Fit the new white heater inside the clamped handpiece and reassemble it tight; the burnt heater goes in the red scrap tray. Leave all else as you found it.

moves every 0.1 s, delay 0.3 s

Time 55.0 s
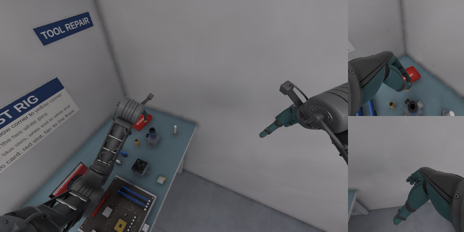C549 R576588319476596517579509561096t515488623i521606624m504606625r487607622e594575215 L459628371531590530571499430003t515468625i517443627m506456564r490458557e418641280

L476532530495498506500
L478531528495498505500
L482526522496499504500
L487518516498499504500
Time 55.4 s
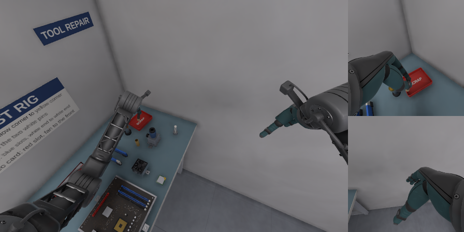C549 R576588319476596517579509561096t515488623i521606624m504606625r487607622e594575215 L446642387519596520574499433003t515468625i517443627m506456564r490458557e415636287

L493511509499499502500
hold
L500500500500500500500
hold
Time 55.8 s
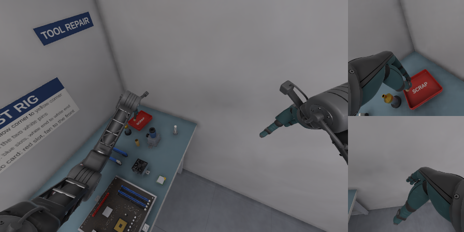C549 R576588319476596517579509561096t515488623i521606624m504606625r487607622e594575215 L440651393514598516575500434003t515468625i517443627m506456564r490458557e415634290

L500500500t502490497
L500505500
L501513500
L503520500
L503524500
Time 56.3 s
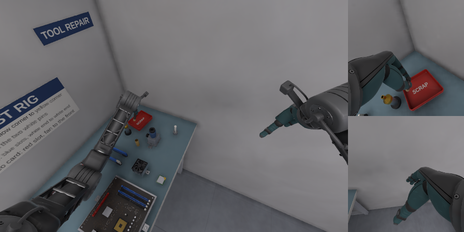C549 R576588319476596517579509561096t515488623i521606624m504606625r487607622e594575215 L440651394514598516575500434003t516467625i517443627m506456564r490458557e415634290

L505522503e501502498
L507517507
L509512511501500500500
L510511512
